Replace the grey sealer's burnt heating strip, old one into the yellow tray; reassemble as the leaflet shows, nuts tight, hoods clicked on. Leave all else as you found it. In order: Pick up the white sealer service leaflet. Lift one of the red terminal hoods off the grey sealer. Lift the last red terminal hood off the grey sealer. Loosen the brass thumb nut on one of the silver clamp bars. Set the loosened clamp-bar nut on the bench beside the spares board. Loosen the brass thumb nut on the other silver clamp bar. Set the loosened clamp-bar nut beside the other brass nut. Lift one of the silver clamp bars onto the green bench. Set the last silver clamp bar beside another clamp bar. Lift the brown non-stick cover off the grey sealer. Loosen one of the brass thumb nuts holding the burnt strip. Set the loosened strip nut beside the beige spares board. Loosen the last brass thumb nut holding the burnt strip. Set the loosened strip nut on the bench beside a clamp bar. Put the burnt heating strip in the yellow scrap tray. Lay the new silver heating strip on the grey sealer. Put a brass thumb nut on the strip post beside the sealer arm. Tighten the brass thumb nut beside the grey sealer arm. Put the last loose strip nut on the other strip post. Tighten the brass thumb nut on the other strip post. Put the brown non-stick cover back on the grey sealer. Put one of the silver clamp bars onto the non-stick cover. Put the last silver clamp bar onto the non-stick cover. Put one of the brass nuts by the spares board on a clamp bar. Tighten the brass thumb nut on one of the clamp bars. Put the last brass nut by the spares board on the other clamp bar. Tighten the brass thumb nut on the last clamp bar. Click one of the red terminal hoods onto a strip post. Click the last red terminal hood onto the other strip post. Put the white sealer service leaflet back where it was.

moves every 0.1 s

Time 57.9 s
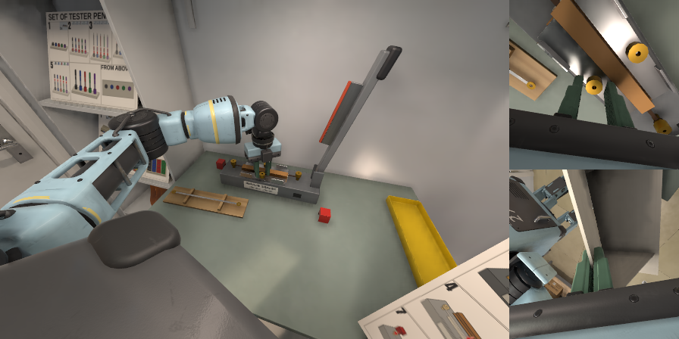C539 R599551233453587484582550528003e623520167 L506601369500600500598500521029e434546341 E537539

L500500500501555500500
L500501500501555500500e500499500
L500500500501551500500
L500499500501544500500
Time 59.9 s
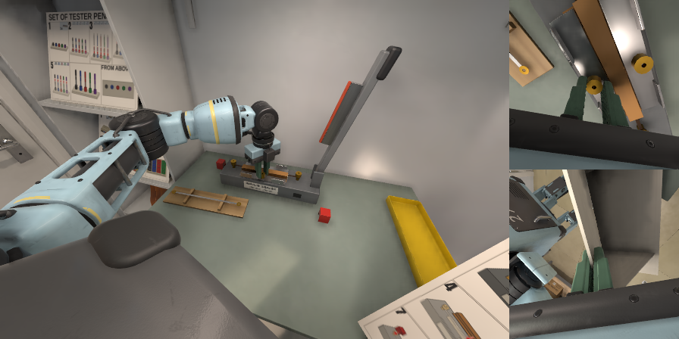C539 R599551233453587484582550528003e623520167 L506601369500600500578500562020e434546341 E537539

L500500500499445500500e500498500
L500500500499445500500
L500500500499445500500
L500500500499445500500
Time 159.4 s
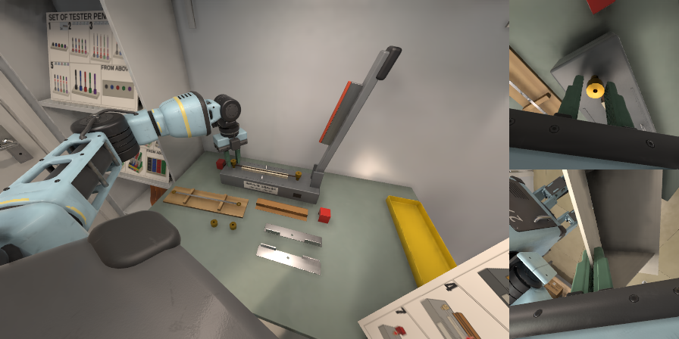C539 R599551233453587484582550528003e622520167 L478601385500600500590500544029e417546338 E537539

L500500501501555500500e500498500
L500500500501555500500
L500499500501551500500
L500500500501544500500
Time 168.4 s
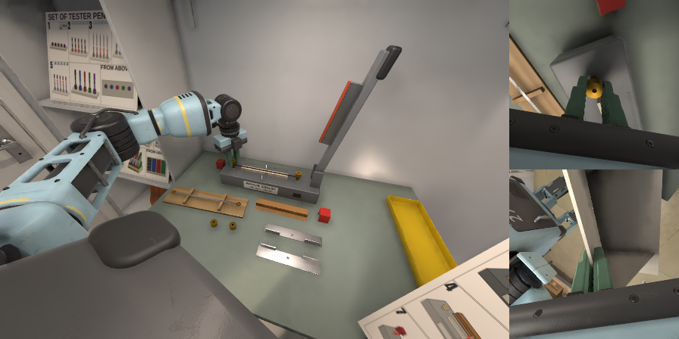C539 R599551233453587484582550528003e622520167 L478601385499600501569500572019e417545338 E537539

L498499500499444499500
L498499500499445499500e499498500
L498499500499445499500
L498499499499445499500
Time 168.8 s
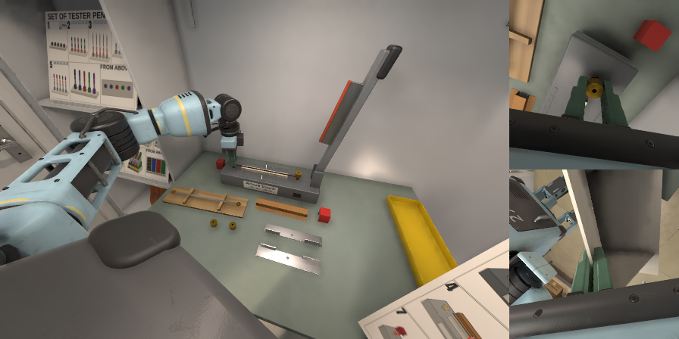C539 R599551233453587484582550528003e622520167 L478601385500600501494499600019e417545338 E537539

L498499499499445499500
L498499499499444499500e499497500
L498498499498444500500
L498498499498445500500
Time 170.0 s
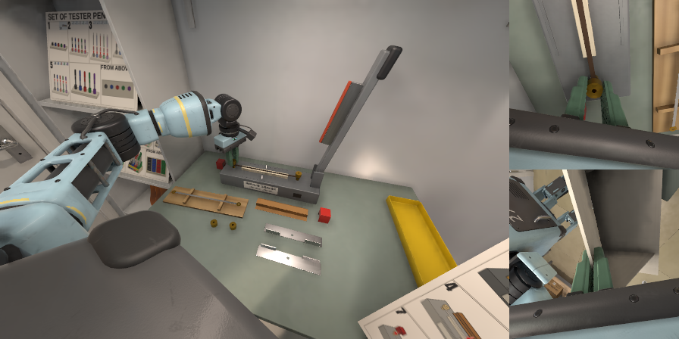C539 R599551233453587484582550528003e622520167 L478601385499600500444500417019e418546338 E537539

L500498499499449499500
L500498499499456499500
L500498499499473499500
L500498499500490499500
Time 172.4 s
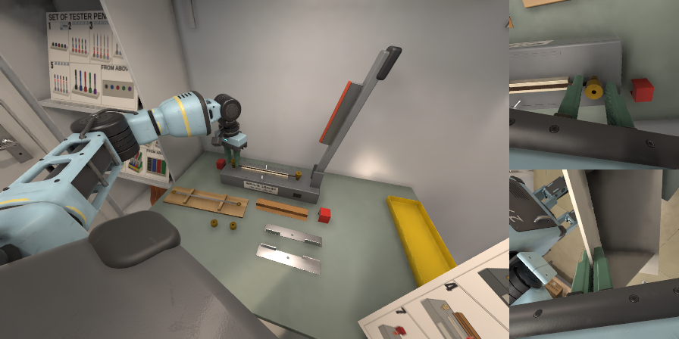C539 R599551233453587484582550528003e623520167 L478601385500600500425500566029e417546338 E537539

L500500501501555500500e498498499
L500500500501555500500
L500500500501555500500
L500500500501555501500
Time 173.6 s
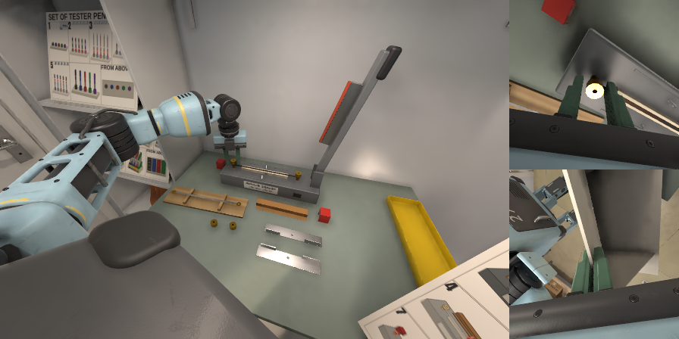C539 R599551233453587484582550528003e623520167 L478601385500600500600500494029e417546338 E537539

L500500500500544500500e500498500
L500500500501527500500
hold
L500499500500501500500
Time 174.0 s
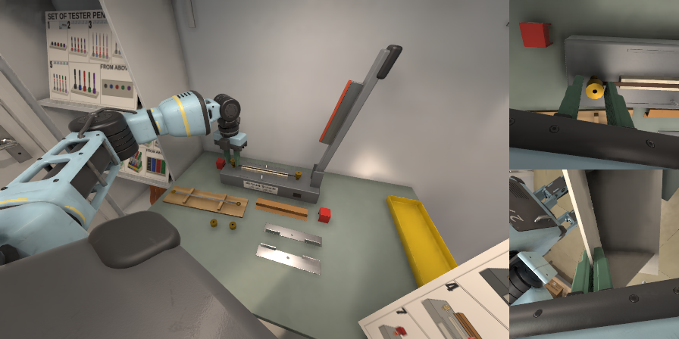C539 R599551233453587484582550528003e622520167 L478601385500600500588500453029e417545338 E537539

L500500500500500500471
hold
hold
hold
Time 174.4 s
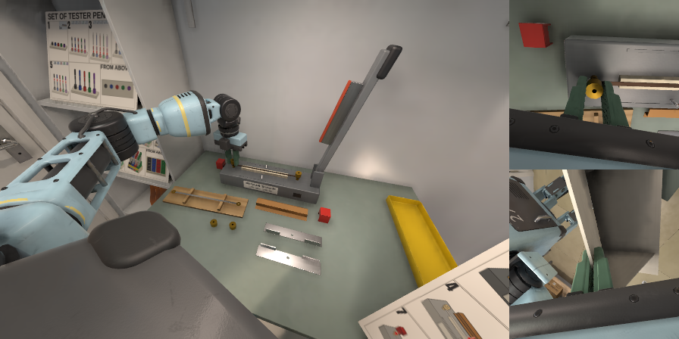C539 R599551233453587484582550528003e622520167 L478601385500600500588500453020e417545338 E537539

L499500500500497500500
L499500500499481500500
L499500500499464500500
L499500500499453500500
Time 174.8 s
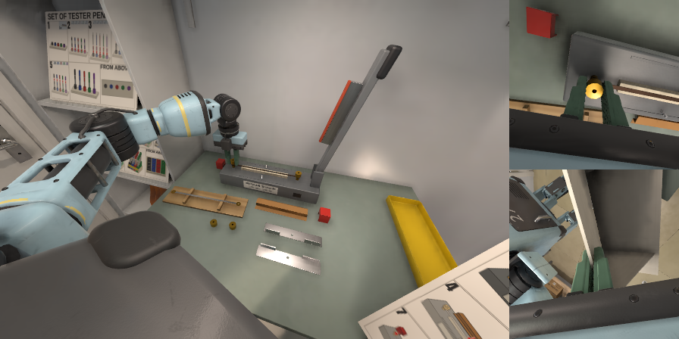C539 R599551233453587484582550528003e622520167 L478601385500600500598500479020e417545338 E537539

L499500500499447499500e501498501
L499500500499445499500
L499499500499444499500
L499499500499445500500
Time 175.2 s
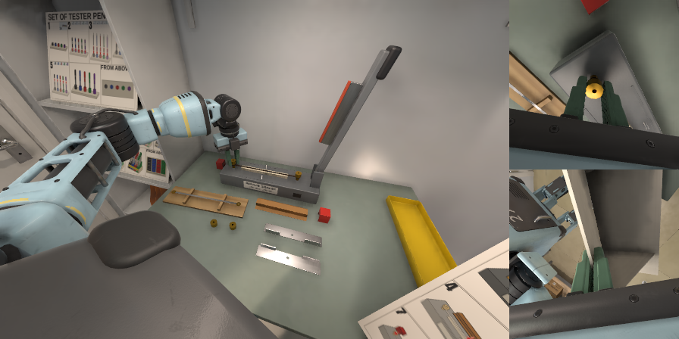C539 R599551233453587484582550528003e622520167 L478601385500600500583500556020e417545338 E537539

L499499500499445500500e500498500
L498499500499445500500
L498499500499444500500
L498499500499445500500
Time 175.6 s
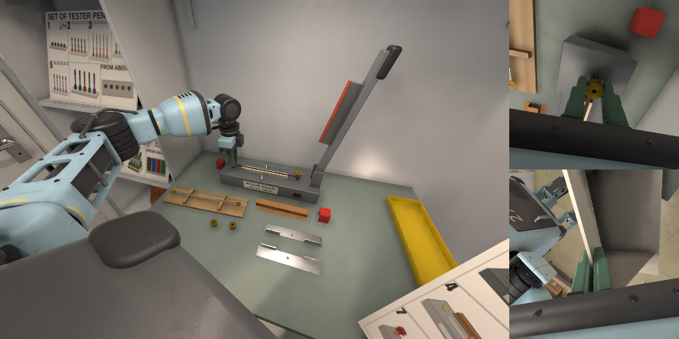C539 R599551233453587484582550528003e622520167 L478601385500600500514500599020e417545338 E537539

L498499499499445500500e498498499
L498499499499444500500
L498499499499445500500
L498499499499445500500
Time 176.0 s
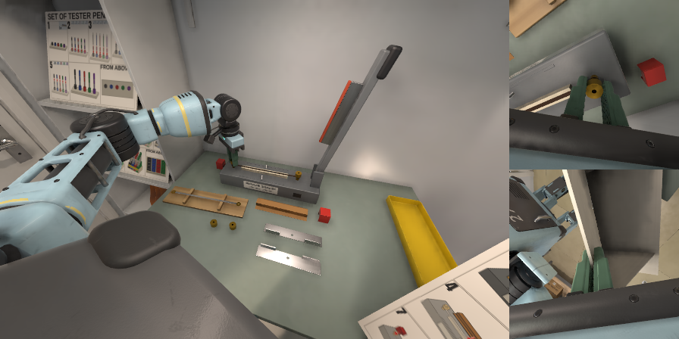C539 R599551233453587484582550528003e622520167 L478601385500600501437499578020e417545338 E537539

L498499499499445500500e500498500
L498499499498445499500
L499499499498444499500
L499499499499444500500
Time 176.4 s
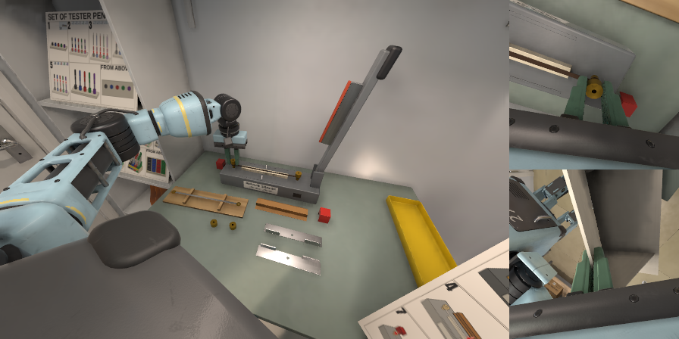C539 R599551233453587484582550528003e622520167 L478601385500600500400500506020e418546338 E537539

L499498499499445500500e500497500
L499498499499445499500
L499499499499445499500
L500501499499445500500
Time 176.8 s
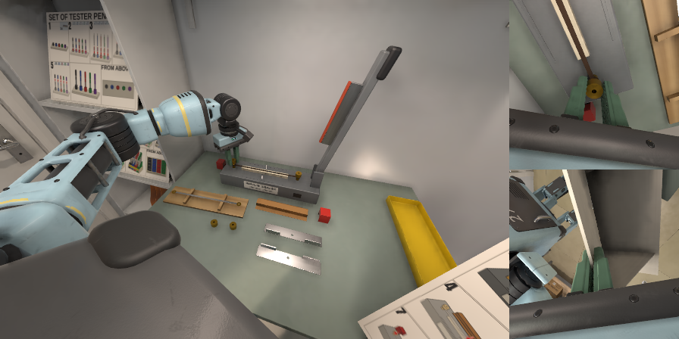C539 R599551233453587484582550528003e623520167 L478600385500600500429500430020e417546338 E537539

L500500499499446500500e500498500
L500499499499450500500
L500499499499456500500
L500500500500474500500
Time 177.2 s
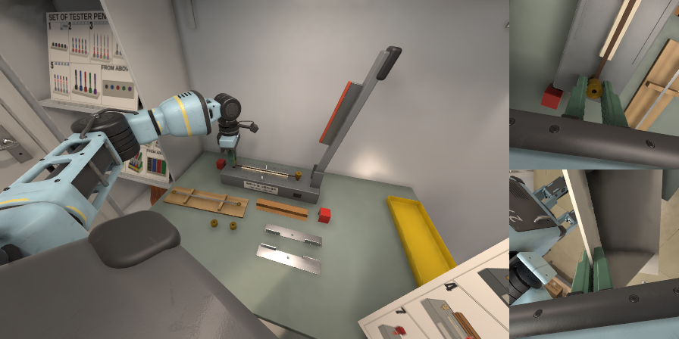C539 R599551233453587484582550528003e623520167 L478600385500600500495500400019e418546338 E537539

L500500500500491500500
hold
hold
L499494498500502500500
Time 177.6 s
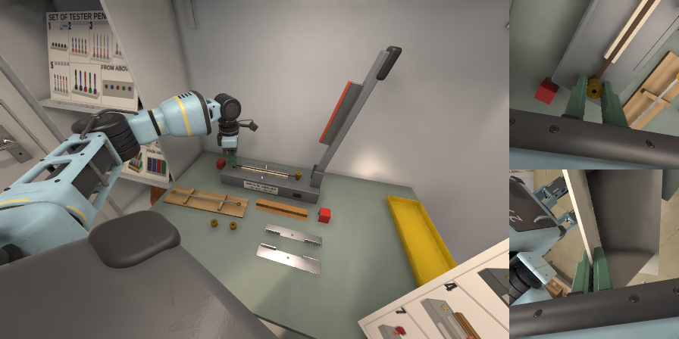C539 R599551233453587484582550528003e623520167 L478600385500600500503500400019e418546338 E537539

L497490495500505500500
L492490489500517500500
L488493484500530500500
L485497482500539500500e479497492
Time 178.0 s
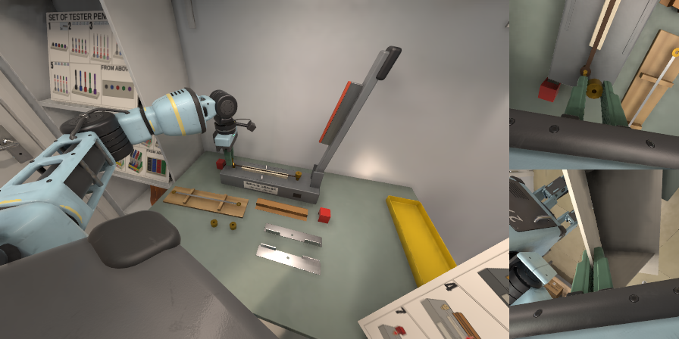C539 R599551233453587484582550528003e623520167 L475597381500600500478500402019e413545336 E537539

L484501483500545500500e480497492
L483503484501548500500
L483505485501548500500
L482508487500547501500
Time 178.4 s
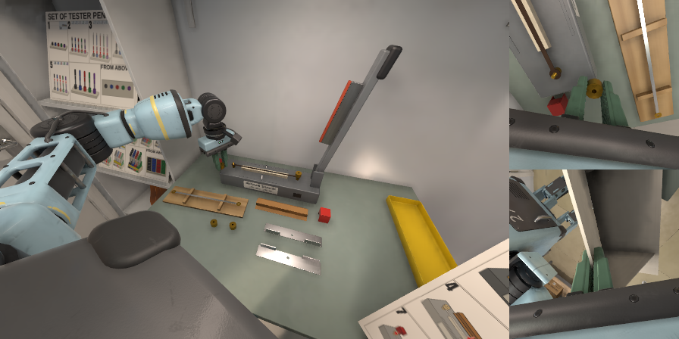C539 R599551233453587484582550528003e622520167 L468598374500600500420500439019e403545332 E537539

L482511489500548501500
L483514493501548500500
L485517497501548500500e486501491
L487519501501548501500e491501494
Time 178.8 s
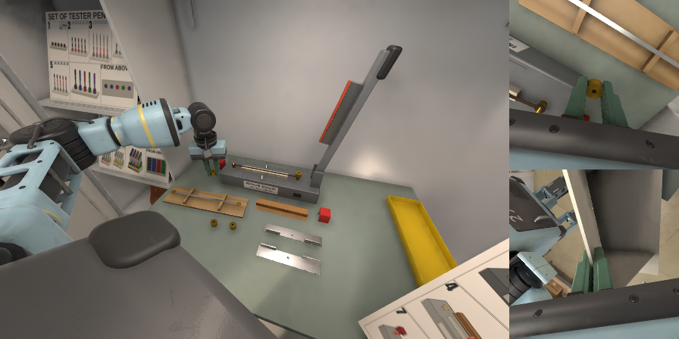C539 R599551233453587484582550528003e623520167 L461604370500600500400500506019e397546328 E537539

L490520504501548501500e497502498
L493522506500545500500
L496522507501540500500
L498522504501528500500
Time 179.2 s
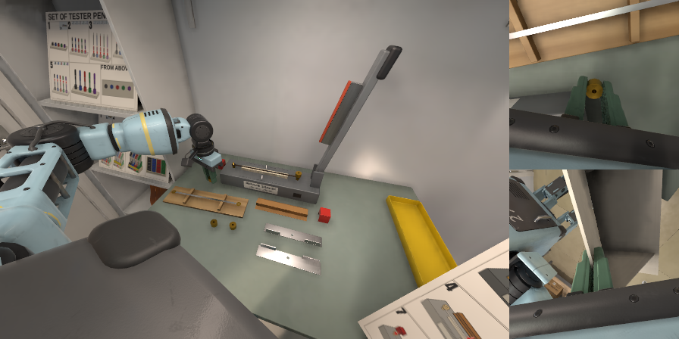C539 R599551233453587484582550528003e622520167 L458613372500600500426500567019e396548327 E537539

L500519503501514500500
L500515501500505500500
L500511500
hold
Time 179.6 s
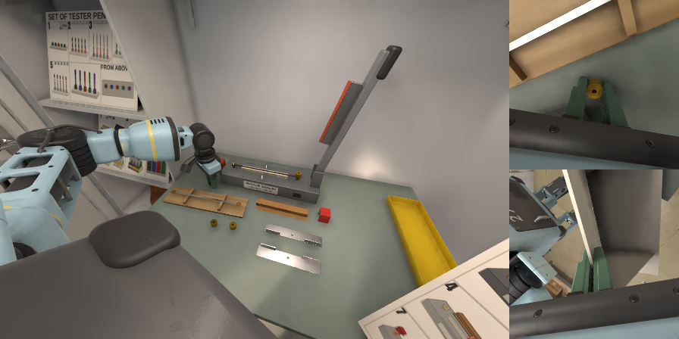C539 R599551233453587484582550528003e622520167 L458620373500600500435500576019e397549328 E537539

hold
L499502500500500500500
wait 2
L500501500
L500500500500500500514
L500499500
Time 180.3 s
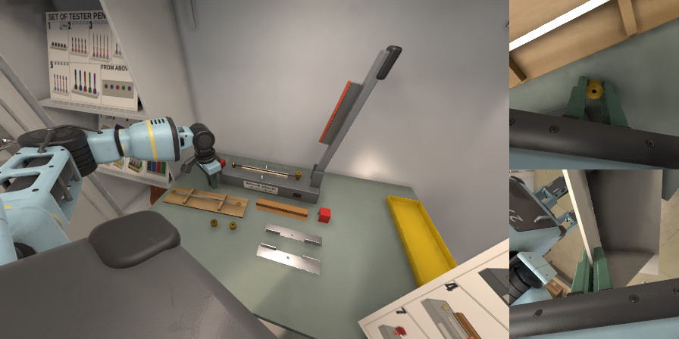C539 R599551233453587484582550528003e623520167 L458620373500600500435500576020e397549328 E537539

hold
hold
L499498500
L499492500
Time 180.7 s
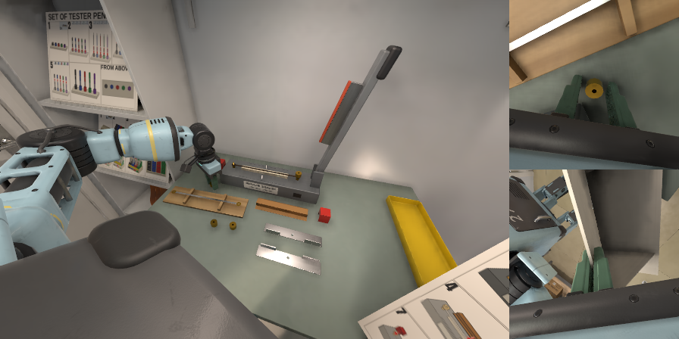C539 R599551233453587484582550528003e622520167 L457619373500600500435500576033e397549328 E537539

L501483500500501500500
L505474500500503500500
L509468499500506500500
L520466498500511500500
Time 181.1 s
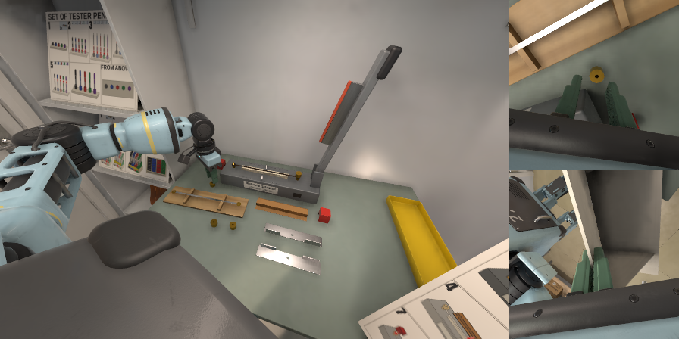C539 R599551233453587484582550528003e623520167 L459609373500600500439500579033e397547328 E537539

L530467498500515500500e518490511
L538473498500517499500
L542478498501517499500
L545483497501517500500
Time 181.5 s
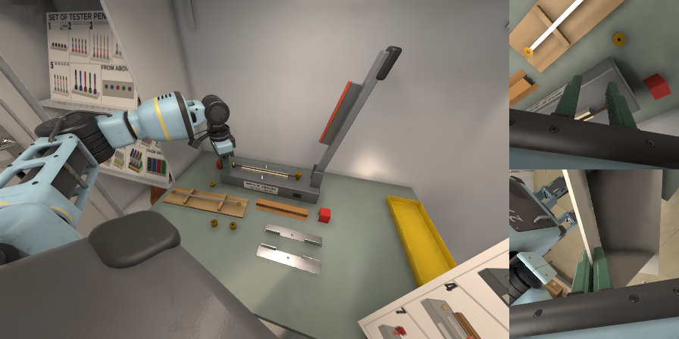C539 R599551233453587484582550528003e623520167 L475597372501600501460500592033e407544334 E537539

L546486497500517500500
L547489497500517499500
L547492497500517499500e539494511
L547494497501517499500
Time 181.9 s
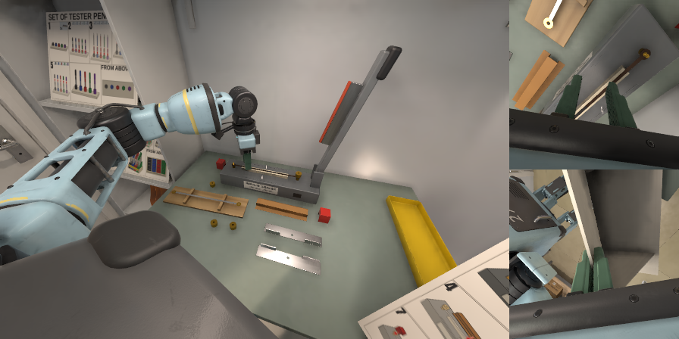C539 R599551233453587484582550528003e623520167 L495592371502600500485500599033e424542340 E537539

L547495497501517499500
L548496497500517499500
L547498497500517500500
L546499497501517499500
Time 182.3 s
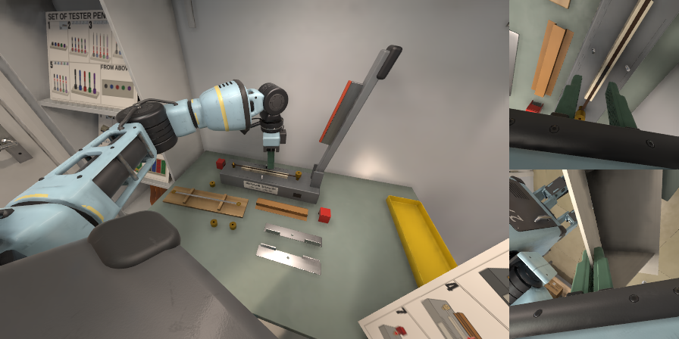C539 R599551233453587484582550528003e622520167 L516590370503600499510500599033e443541342 E537539

L542499497501516499500
L533499498500512499500e533496496
L523500499500508499500
L512500500
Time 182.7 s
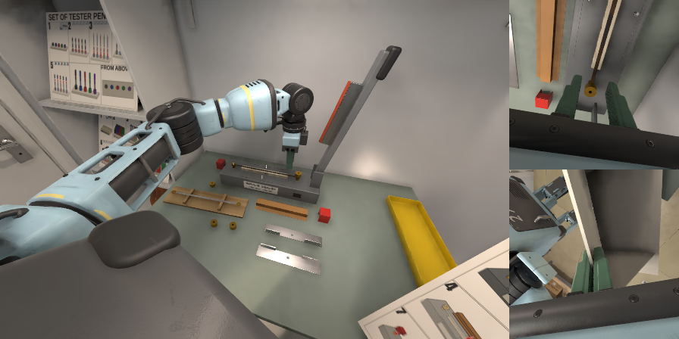C539 R599551233453587484582550528003e622520167 L530590369504600499529500596033e457541340 E537539

hold
hold
hold
L503509499
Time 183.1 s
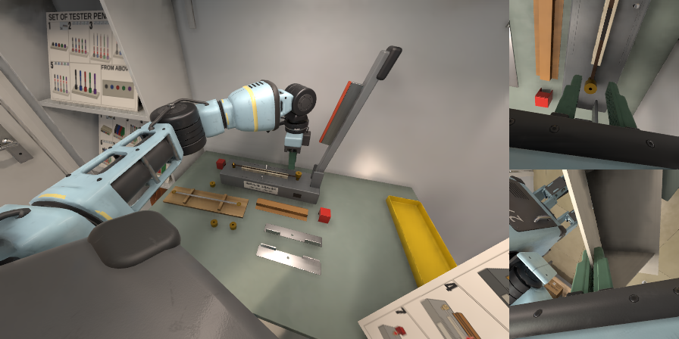C539 R599551233453587484582550528003e623520167 L532590369504600499530500596033e459541340 E537539

L506519498
L510522497
L512518497
L511514496
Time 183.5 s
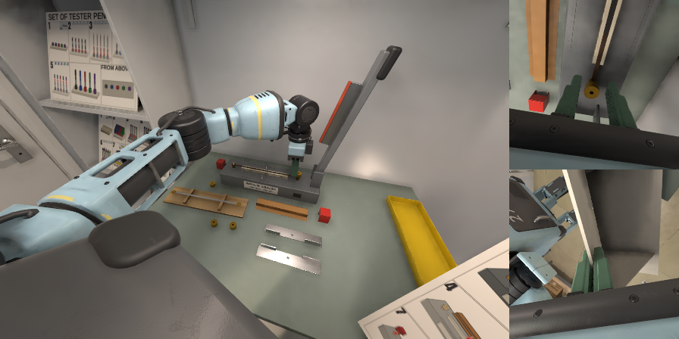C539 R599551233453587484582550528003e623520167 L535598368504600499529500596033e462545340 E537539

L509510496
L505506498
hold
hold
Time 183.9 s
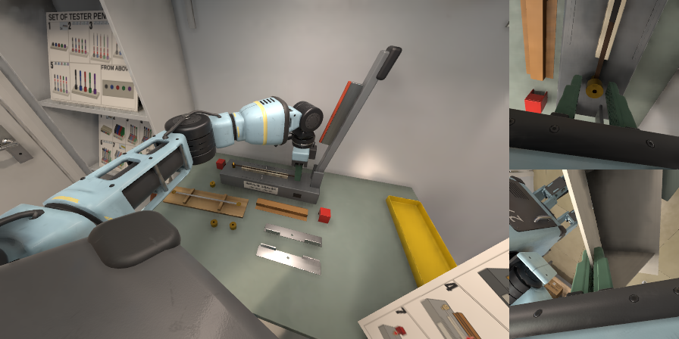C539 R599551233453587484582550528003e623520167 L538601367504600499530500596033e464546339 E537539

L500500500500500500467
hold
hold
hold
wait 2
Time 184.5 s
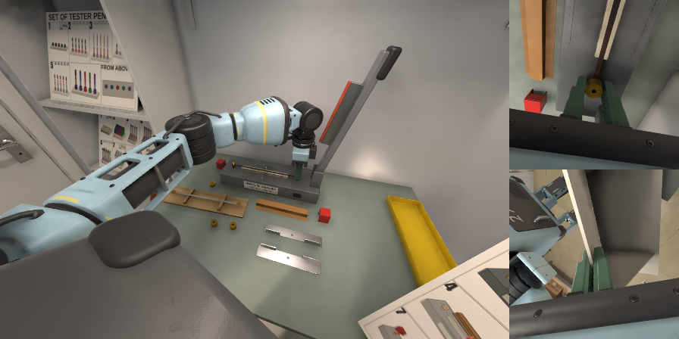C539 R599551233453587484582550528003e623520167 L538601367504600499529500596021e464546339 E537539

hold
hold
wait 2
L500499500499487500500
L500499500499472501500
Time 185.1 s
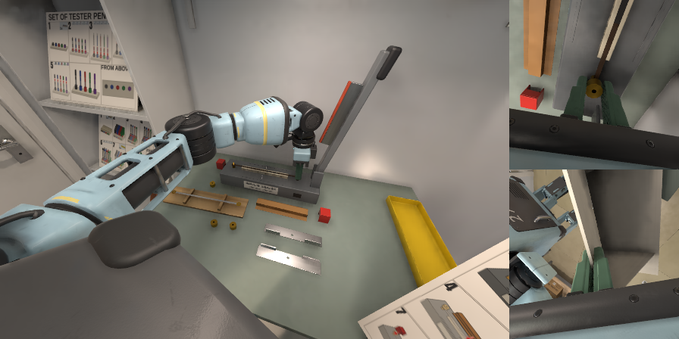C539 R599551233453587484582550528003e623520167 L538601367504600499517500599021e464547339 E537539

L500499500498460501500e501497500
L500499500497451500500
L500499500496448500500
L499499500496447500500e501499500
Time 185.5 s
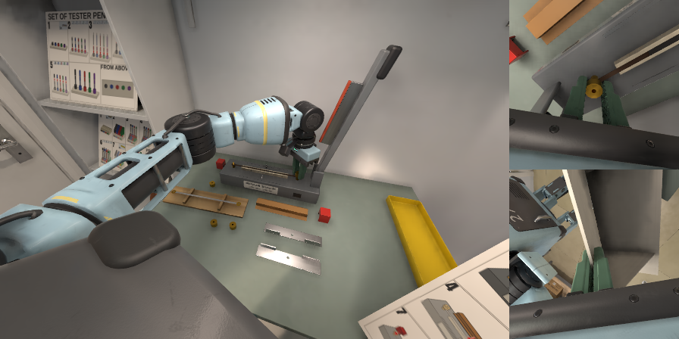C539 R599551233453587484582550528003e622520167 L538601367503600500447502585021e464546339 E537539

L500500500496447500500
L500500500496447500500
L500500500496447499500e498500500
L499500500496448499500
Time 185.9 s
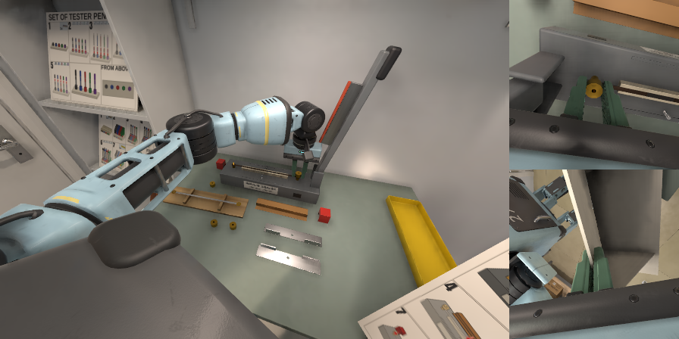C539 R599551233453587484582550528003e622520167 L538601367502600500402502522021e465546339 E537539

L499500500496455499500
L499500500497466499500
L499500500499481499500
L499500500500493499500
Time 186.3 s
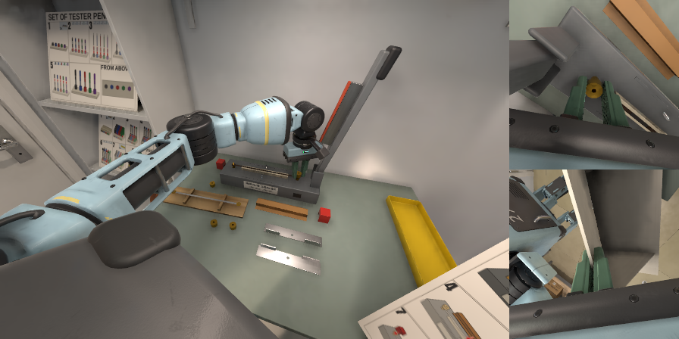C539 R599551233453587484582550528003e622520167 L538601367503600499402502480021e465546339 E537539

hold
hold
L499500500500501499510
L499500500500501499508
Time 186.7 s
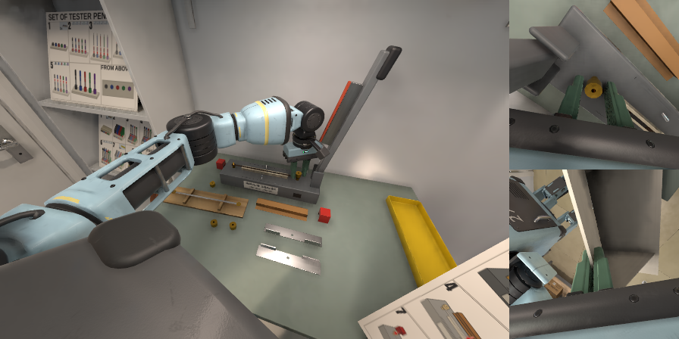C539 R599551233453587484582550528003e622520167 L538601367503600499402502479031e465546339 E537539

hold
hold
L500500500500502500500
L500500500501514500500
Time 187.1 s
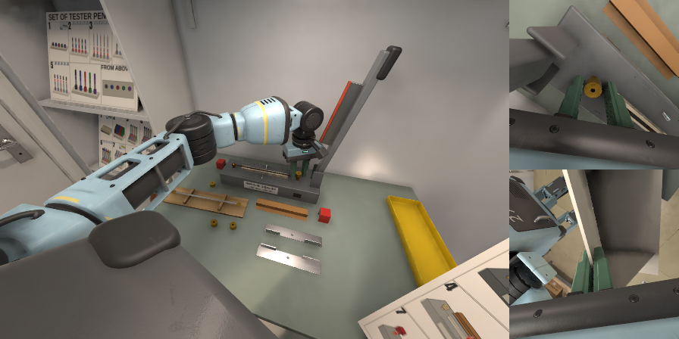C539 R599551233453587484582550528003e623520167 L538601367503600499401503483029e465547339 E537539

L500500500502528499500e500497501
L500500500502541499500
L500499501503550499500
L500500500503554499500
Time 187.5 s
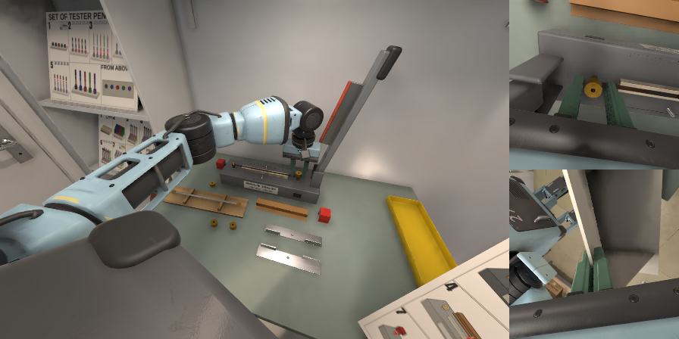C539 R599551233453587484582550528003e623520167 L538601367504600499411504546029e464546339 E537539

L500500500503554500500e501498500
L500500500503554500500
L500500500503554499500
L500500500503554499500e499499500
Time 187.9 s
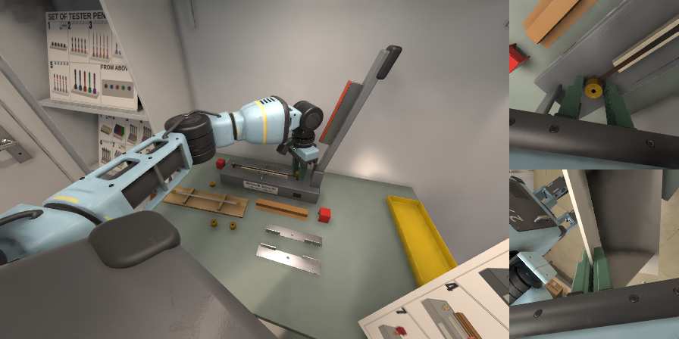C539 R599551233453587484582550528003e622520167 L538601367504600499473502596029e464546339 E537539

L500500500503554499500
L500499500503555499500
L500501500503555500500
L500500500503555500500e501497500
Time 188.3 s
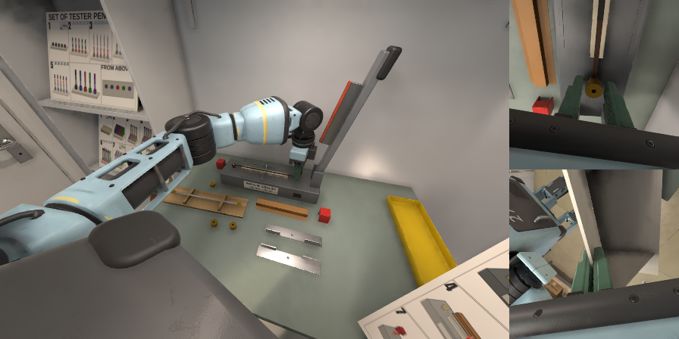C539 R599551233453587484582550528003e623520167 L538601367504600499552499585029e464547339 E537539

L500500499503554500500
L500499500503554499500
L500500500503555499500
L500501500503555499500e499499500
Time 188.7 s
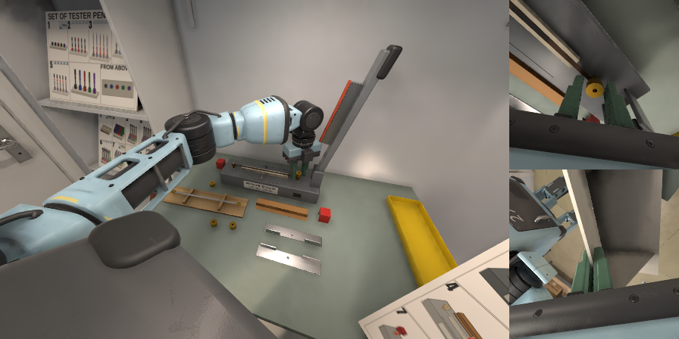C539 R599551233453587484582550528003e622520167 L538601367504600499598496520029e464546339 E537539

L500500500503554499500
L500499500503554499500
L500501500503553499500e500499500
L500500500503546499500
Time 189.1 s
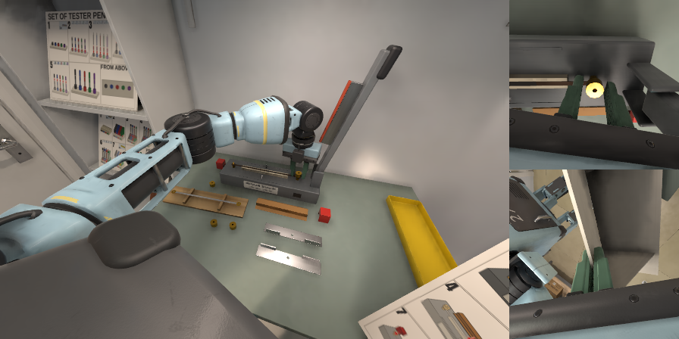C539 R599551233453587484582550528003e622520167 L538601367504600499583496444029e464546339 E537539

L500499500502535500500
L499501500501520500500
hold
L500500500
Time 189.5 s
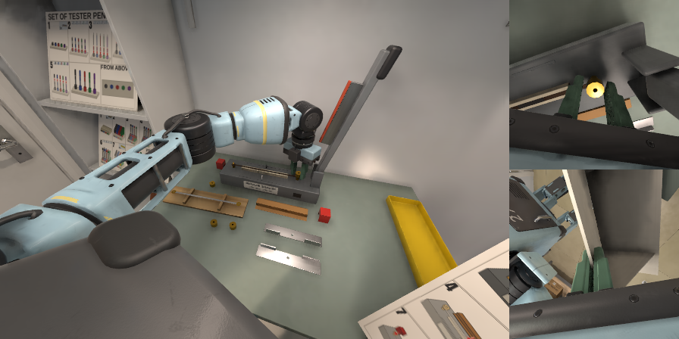C539 R599551233453587484582550528003e622520167 L538601367504600499566496425029e464546339 E537539

L500499500500500500471
hold
L500500500
hold
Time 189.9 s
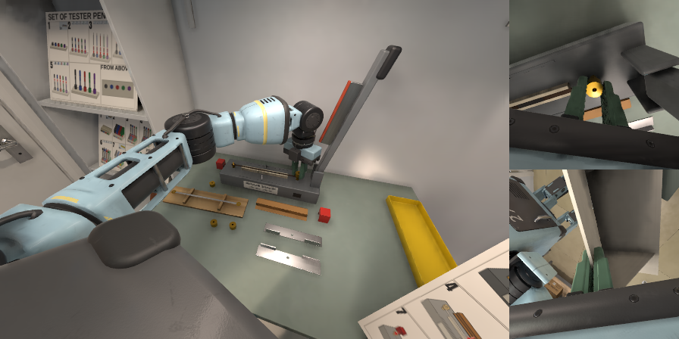C539 R599551233453587484582550528003e622520167 L538601367504600499566497425019e464546339 E537539

L500500500499497500500
L500500500499486500500
L500500500498472500500
L500500500497459500500e499499500
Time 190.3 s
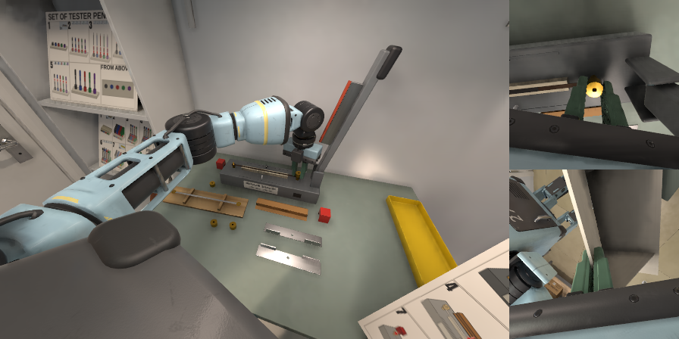C539 R599551233453587484582550528003e622520167 L538601367503600500585497447019e465546339 E537539

L500500500497450500500
L500500500496446499500
L499500500496446499500e499500501
L499500501497446499500
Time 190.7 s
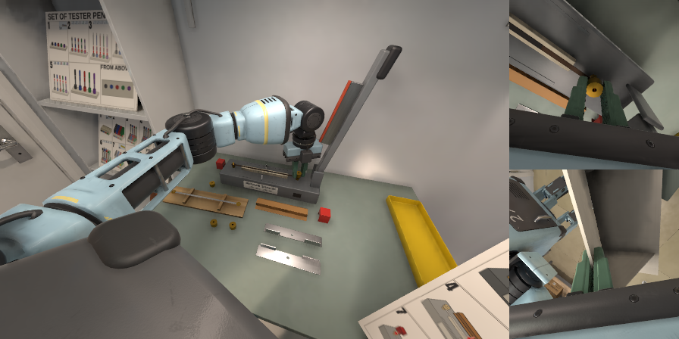C539 R599551233453587484582550528003e622520167 L538601367503600499597497524019e465546339 E537539

L499500501497445499500
L499500501497445500500e498500500
L499500500497445500500
L499500500497445500500
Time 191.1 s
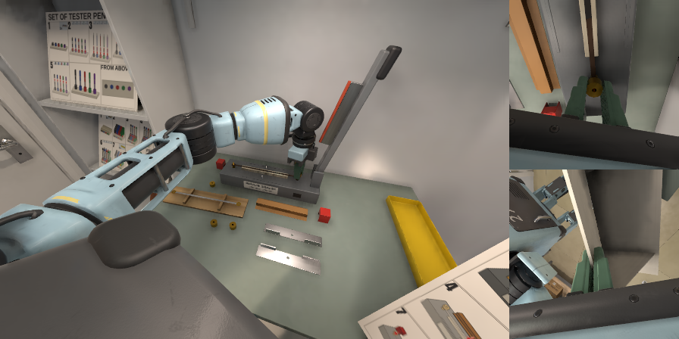C539 R599551233453587484582550528003e622520167 L538601367504600499548499588019e465546339 E537539

L499500500497446500500e500499501
L499500500497445501500
L498500500496445501500
L498500500496445501500e501499500
